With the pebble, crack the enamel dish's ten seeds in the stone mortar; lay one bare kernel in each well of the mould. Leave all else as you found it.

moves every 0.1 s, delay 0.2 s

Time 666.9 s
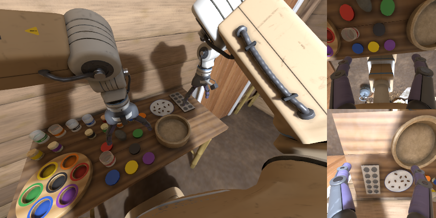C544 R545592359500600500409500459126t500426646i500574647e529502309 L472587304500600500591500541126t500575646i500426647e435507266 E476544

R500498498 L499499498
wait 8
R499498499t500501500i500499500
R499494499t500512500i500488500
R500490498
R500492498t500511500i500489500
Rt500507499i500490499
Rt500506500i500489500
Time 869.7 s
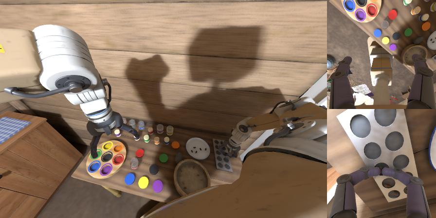C542 R608684337500600500421500561002t500490630i500508630e613563312 L461589301500600500585500553126t500575646i500426647e430508256 E468542

hold
hold
hold
hold
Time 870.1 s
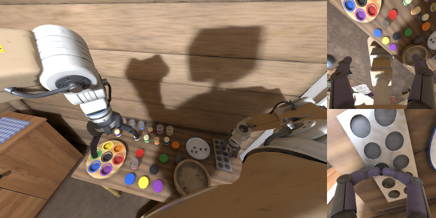C542 R608684337500600500421500561002t500490630i500508630e613563312 L461589301500600500585500553126t500575646i500426647e430508256 E468542

hold
hold
hold
hold
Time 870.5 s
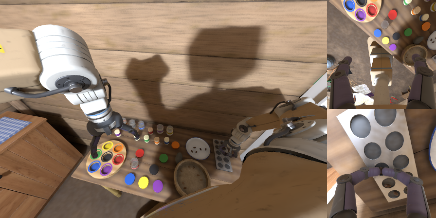C542 R608684337500600500421500561002t500490630i500508630e613563312 L461589301500600500585500553126t500575646i500426647e430508256 E468542

hold
hold
hold
hold
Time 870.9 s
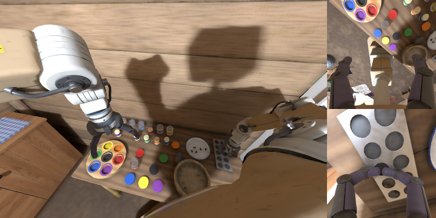C542 R608684337500600500421500561002t500490630i500508630e613563312 L461589301500600500585500553126t500575646i500426647e430508256 E468542

hold
hold
hold
hold
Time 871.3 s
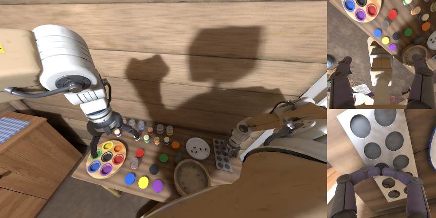C542 R608684337500600500421500561002t500490630i500508630e613563312 L461589301500600500585500553126t500575646i500426647e430508256 E468542

hold
hold
hold
hold
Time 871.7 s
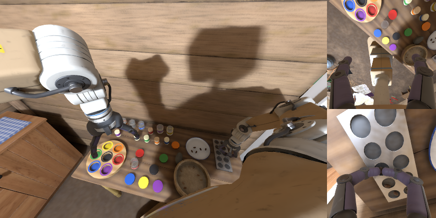C542 R608684337500600500421500561002t500490630i500508630e613563312 L461589301500600500585500553126t500575646i500426647e430508256 E468542

hold
hold
hold
hold
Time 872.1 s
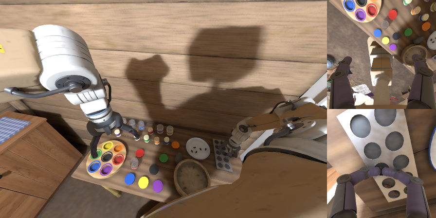C542 R608684337500600500421500561002t500490630i500508630e613563312 L461589301500600500585500553126t500575646i500426647e430508256 E468542

hold
hold
hold
hold
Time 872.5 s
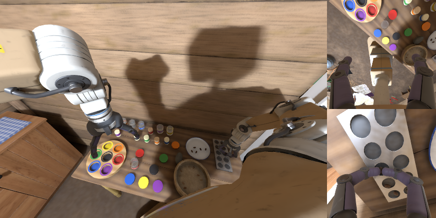C542 R608684337500600500421500561002t500490630i500508630e613563312 L461589301500600500585500553126t500575646i500426647e430508256 E468542

Rt500503499i500495498
R500498499t500501500i500499500
Rt500498500i500502500
Rt500496500i500504500
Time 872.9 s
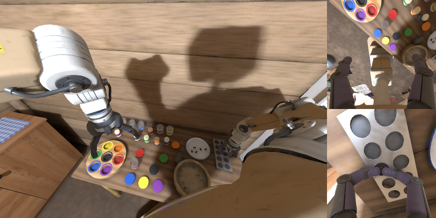C542 R608684337500600500421500561002t500490630i500508631e613563312 L461589301500600500585500553126t500575646i500426647e430508256 E468542

Rt500495500i500505500
Rt500497500i500505500
hold
hold
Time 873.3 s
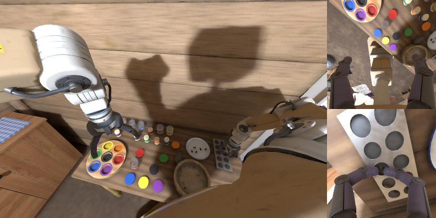C542 R608684337500600500421500561010t500486630i500512631e613563312 L461589301500600500585500553126t500575646i500426647e430508256 E468542

hold
hold
R498494499
R494486499
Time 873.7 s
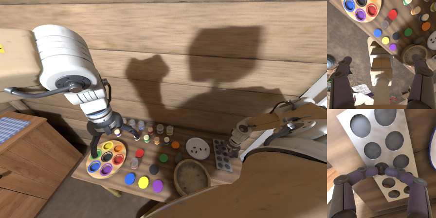C542 R608684337500600500421500561012t500485630i500514631e613563312 L461589301500600500585500553126t500575646i500426647e430508256 E468542

R483482500500501500500t500497500i500503500
R467484500500503500500
R455488501500505500500i500502500
R446492502500506500500
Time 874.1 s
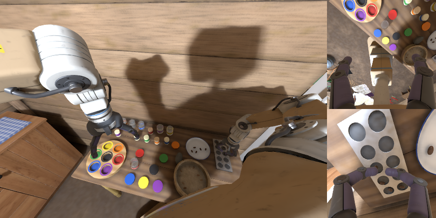C542 R602679337500600500422500562015t500484630i500515631e614560312 L461589301500600500585500553126t500575646i500426647e430508256 E468542

R445494502500507500500
R446496502500507500500
R451498502500506500500
R458498501500505500500
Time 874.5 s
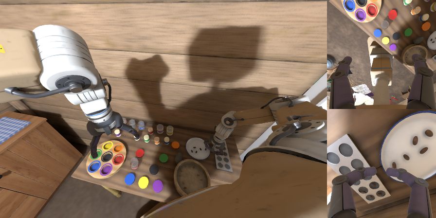C542 R583676338500600500427500568018t500482630i500517631e610563315 L461589301500600500585500553126t500575646i500426647e430508256 E468542

R466498500500504500500
R473498500
R483499499500501500500
R492498499
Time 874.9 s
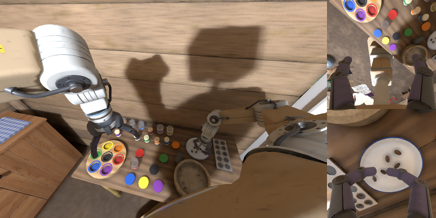C542 R563676339500600500433500574018t500482630i500517631e601570320 L461589300500600500585500553126t500575646i500426647e430508256 E468542

R498498499
hold
hold
hold
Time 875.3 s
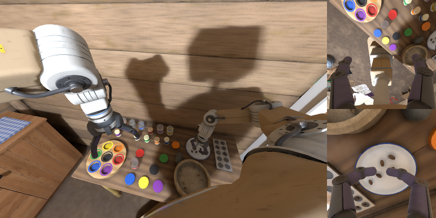C542 R560676339500600500433500574018t500482630i500517631e598572321 L461589300500600500585500553126t500575646i500426647e430508256 E468542

hold
hold
hold
R500512500500493500500
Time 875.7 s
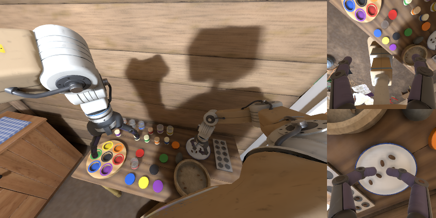C542 R560676339500600500433500574018t500482630i500517631e598572321 L461589300500600500585500553126t500575646i500426647e430508256 E468542

R500524502500488500500
R500523501500491500500
R500515500
R500506499
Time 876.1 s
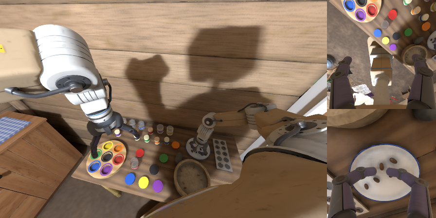C542 R560683340500600499426501567018t500482630i500517631e596575321 L461589301500600500585500553126t500575646i500426647e430508256 E468542

hold
R500499498
Rt500506500i500495500
hold
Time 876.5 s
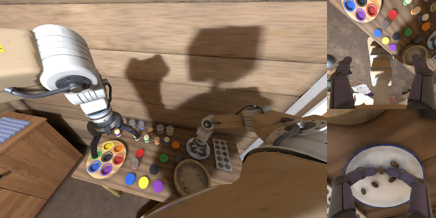C542 R560686340500600500425500566018t500482630i500517631e594577320 L461589300500600500585500553126t500575646i500426647e430508256 E468542

Ri500495500
Rt500504500i500495500
Rt500499499i500499499
Rt500501498i500496497
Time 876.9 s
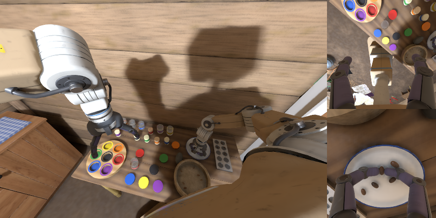C542 R560686340500600500425500566009t500488630i500513631e594577320 L461589300500600500585500553126t500575646i500426647e430508256 E468542

Rt500502497i500493496
Rt500504497i500493496
R500497499t500505498i500493497
R500494499
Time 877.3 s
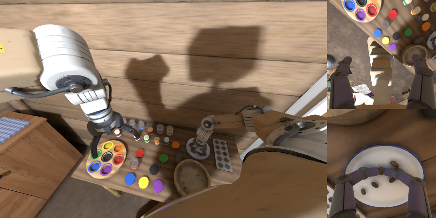C542 R560686340500600500425500566007t500488629i500511630e594577320 L461589300500600500585500553126t500575646i500426647e430508256 E468542

R500490499
R500484499
R499482498t500504498i500493497
R499487498
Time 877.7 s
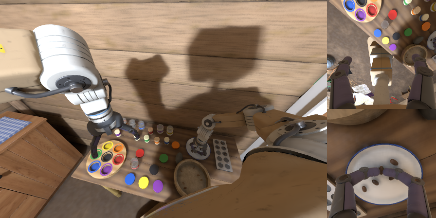C542 R560683340500600500425500566005t500489629i500510630e595576320 L461589300500600500585500553126t500575646i500426647e430508256 E468542

hold
R500498499
hold
hold
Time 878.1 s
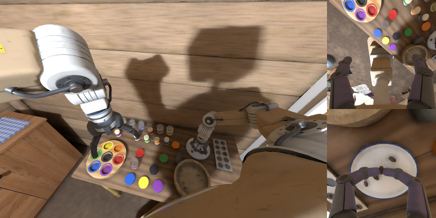C542 R560679340500600500425500566004t500489629i500510630e597574321 L461589300500600500585500553126t500575646i500426647e430508256 E468542

R497489492
R494480483
R491475471500499500500
R487475461e507491500
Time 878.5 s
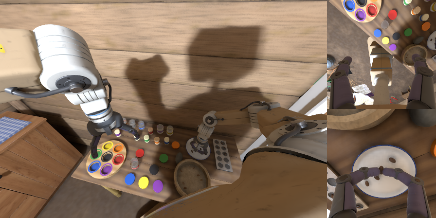C542 R559678339500600500425500566004t500489629i500510630e597573320 L461589300500600500585500553126t500575646i500426647e430508256 E468542

R485482454500499500500e501498501
R484491450500499500500
R484503452
R487513461499499500500
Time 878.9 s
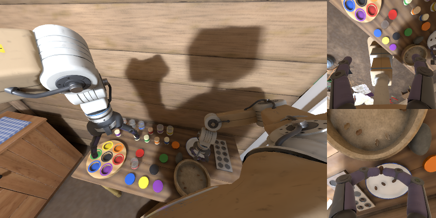C542 R553668321500600501424500565004t500489629i500510630e600570320 L461589300500600500585500553126t500575646i500426647e430508256 E468542

R492519473
R495521485500499500500
R498517493
R499511497
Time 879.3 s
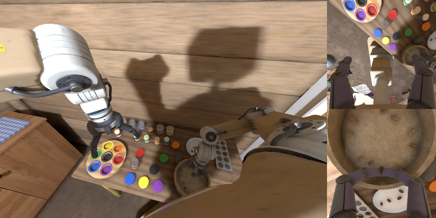C542 R549675307500600500423500564004t500489629i500510630e596578318 L461589301500600500585500553126t500575646i500426647e430508257 E468542

R500505498
R500501499
Rt500505498i500492496
hold
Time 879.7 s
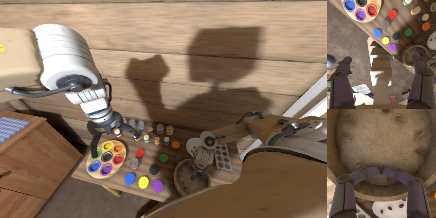C542 R548679306500600500423500563004t500489629i500510630e595581317 L461589301500600500585500553126t500575646i500426647e430508256 E468542

hold
hold
hold
Rt500501499i500497498
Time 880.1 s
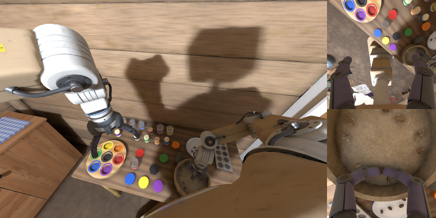C542 R548679306500600500423500563004t500489630i500510630e595581317 L461589301500600500585500553126t500575646i500426647e430508256 E468542

Rt500496500i500503500
Rt500494500i500507500
Rt500493501i500508501
hold
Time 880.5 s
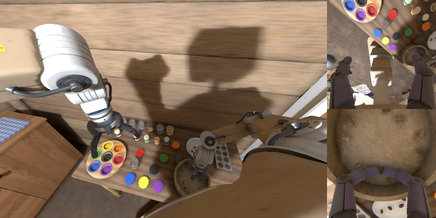C542 R548679306500600500423500563007t500487629i500511630e595581317 L461589301500600500585500553126t500575646i500426647e430508256 E468542

R499498499t500498500i500503500
hold
Rt500501500
R500498498
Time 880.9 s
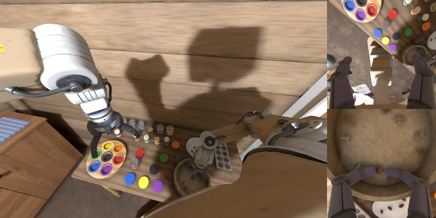C542 R548679306500600500423500563019t500482630i500517631e595581317 L461589301500600500585500553126t500575646i500426647e430508256 E468542

R500494499
R501484501500502500500i500499500
R502476507500505500500
R505473521500511499500
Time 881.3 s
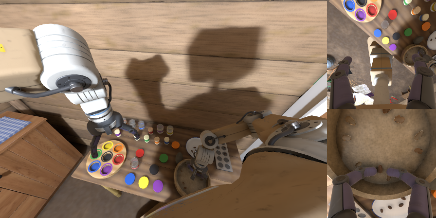C542 R548678306500600500423500564018t500483630i500518630e596581317 L461589301500600500585500553126t500575646i500426647e430508256 E468542

R508475535500518499500
R511484545500523500500
R513494550500526500500
R513501551500527500500
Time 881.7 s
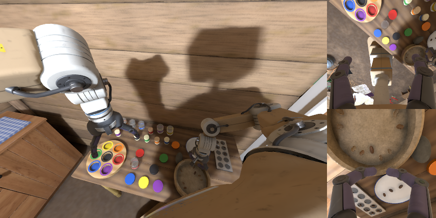C542 R551668318500600500438500578017t500483630i500517630e598574320 L461589301500600500585500553126t500575646i500426647e430508256 E468542

R511507547501525500500
R509511539501520500500
R507513530501514500500
R505513522501509499500
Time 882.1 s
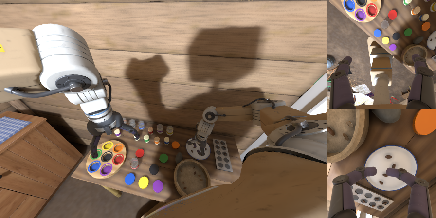C542 R556670339500600500472500596017t500483630i500517630e599570321 L461589301500600500585500553126t500575646i500426647e430508256 E468542

R503510514501505500500
R501505506501503500500
hold
R500498498
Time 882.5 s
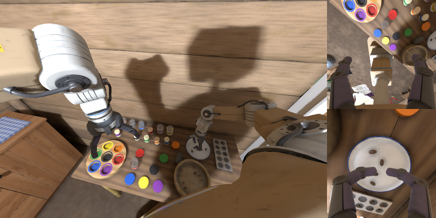C542 R559675348500600500484500599017t500483630i500517630e594573322 L461589300500600500585500553126t500575646i500426647e430508256 E468542

hold
hold
hold
hold
